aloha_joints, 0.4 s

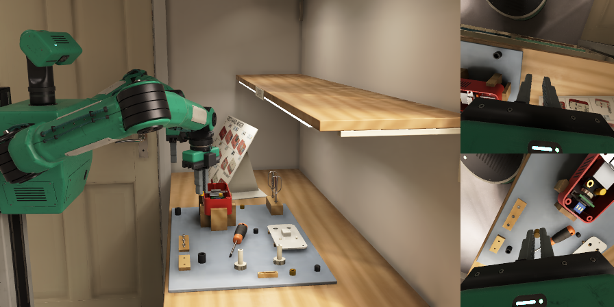R joints 113 25 -108 107 -72 77 -63, 517 -55 159, -1 0 -100, 64 76 0, 11. L joints 130 64 -119 134 -73 84 69, 402 279 178, -1 1 -100, -8 100 1, 20. Torso joints 607. Base. Camera 595 -1499 577, 0 98 -21, 100 -1 -1
[2.263, 1.117, -2.084, 2.336, -1.277, 1.472, 1.211, 0.18, 1.974, 0.444, -1.884, 1.876, -1.254, 1.342, -1.102, 0.10, 0.607, 0.000, 0.000, 0.000]

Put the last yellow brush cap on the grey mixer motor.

[2.263, 1.117, -2.083, 2.336, -1.277, 1.471, 1.212, 0.18, 1.928, 0.204, -1.849, 1.648, -1.220, 1.340, -1.085, 0.00, 0.607, 0.000, 0.000, 0.000]
